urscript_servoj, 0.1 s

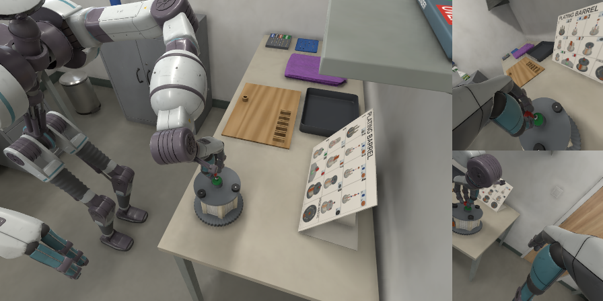R joints 26 66 36 129 72 -98 23, 515 -496 340, 0 0 -100, 100 0 0, 119, tips 21 -14 152, 30 130 154, 6 130 155. L joints 131 -1 -112 80 92 -106 156, 727 -108 200, 2 2 -100, -17 -99 -3, 9, tips 21 -43 152, 34 -73 154, 7 -73 154. Torso joints 444. Base. Camera 915 -585 844, -20 65 -73, 96 27 -2
servoj([0.4575, 1.1486, 0.6202, 2.2470, 1.2627, -1.7162, 0.3999]) # right
rq_move(0) # right
set_thumb([0.021, -0.014, 0.152]) # right
set_index([0.030, 0.130, 0.154]) # right
set_middle([0.006, 0.130, 0.155]) # right
servoj([2.2857, -0.0114, -1.9617, 1.3958, 1.6076, -1.8495, 2.7177]) # left
rq_move(235) # left
set_thumb([0.021, -0.043, 0.152]) # left
set_index([0.034, -0.073, 0.154]) # left
set_middle([0.007, -0.073, 0.154]) # left
set_torso([0.444])
set_base([0.000, 0.000, 0.0000])

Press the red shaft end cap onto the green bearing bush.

servoj([2.2753, -0.0207, -1.9658, 1.3643, 1.5971, -1.8450, 2.6976]) # left
rq_move(255) # left
set_thumb([0.025, -0.075, 0.139]) # left
set_index([0.030, -0.055, 0.146]) # left
set_middle([0.007, -0.058, 0.147]) # left
set_base([0.000, 0.000, -0.0001])
